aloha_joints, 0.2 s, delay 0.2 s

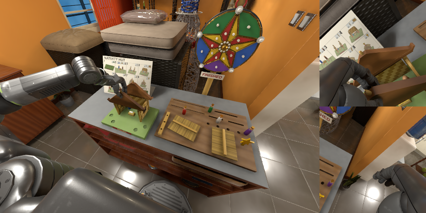R joints 7 117 24 107 -75 77 -143, 381 -396 462, 0 0 -100, 98 -17 0, 96, tips 15 -12 123, 21 106 124, 4 106 125, -13 107 122, -28 104 102. L joints 96 86 -90 122 69 -64 42, 419 372 231, 2 0 -100, -100 -2 -2, 11, tips 16 -33 125, 24 -58 126, 6 -59 125, -10 -43 56, -22 -42 51. Torso joints 336. Base. Head 20 46. Camera 72 28 607, 64 24 -73, 34 -94 0
[1.674, 1.505, -1.565, 2.136, 1.202, -1.123, 0.734, 0.11, 0.016, -0.033, 0.125, 0.024, -0.058, 0.126, 0.006, -0.059, 0.125, -0.010, -0.043, 0.056, -0.022, -0.042, 0.051, 0.125, 2.047, 0.413, 1.874, -1.317, 1.349, -2.503, 1.00, 0.015, -0.012, 0.123, 0.021, 0.106, 0.124, 0.004, 0.106, 0.125, -0.013, 0.107, 0.122, -0.028, 0.104, 0.102, 0.336, 0.000, 0.000, 0.000, 0.349, 0.804]

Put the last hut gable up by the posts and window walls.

[1.664, 1.505, -1.571, 2.138, 1.190, -1.112, 0.741, 0.00, 0.019, -0.054, 0.118, 0.022, -0.047, 0.122, 0.006, -0.051, 0.121, -0.010, -0.043, 0.056, -0.022, -0.042, 0.051, 0.125, 2.047, 0.413, 1.874, -1.317, 1.349, -2.503, 1.00, 0.015, -0.012, 0.123, 0.021, 0.106, 0.124, 0.004, 0.106, 0.125, -0.013, 0.107, 0.122, -0.028, 0.104, 0.102, 0.336, 0.000, 0.000, 0.000, 0.348, 0.803]
